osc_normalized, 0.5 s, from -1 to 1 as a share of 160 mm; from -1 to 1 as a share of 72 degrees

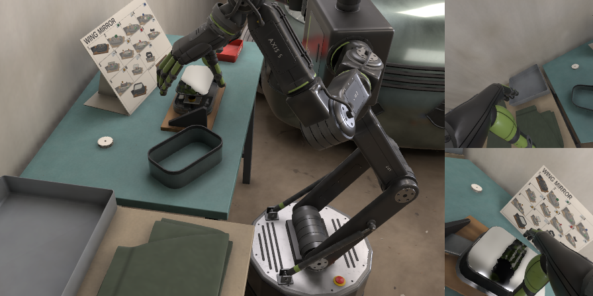R 433 -219 928, 1 -1 -100, 97 -25 2, 96, tips 15 -32 111, 21 124 111, 4 125 113, -12 125 109, -29 120 89. L 459 382 1273, 0 0 -100, -100 0 0, 96, tips 15 12 123, 21 -106 124, 4 -106 125, -13 -107 122, -28 -104 102. Base. Camera 467 1227 1791, -7 -77 -63, -100 8 1

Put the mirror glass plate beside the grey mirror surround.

[0.001, -0.003, -0.113, -0.004, -0.003, 0.000, -1.00, 0.000, 0.033, 0.022, -0.001, -0.046, 0.036, 0.000, -0.040, 0.034, 0.001, -0.057, 0.045, 0.004, -0.052, 0.046, 0.000, 0.000, 0.000, 0.000, 0.000, 0.000, -1.00, 0.000, 0.000, 0.000, 0.000, 0.000, 0.000, 0.000, 0.000, 0.000, 0.000, 0.000, 0.000, 0.000, 0.000, 0.000, 0.000, 0.000, 0.000]
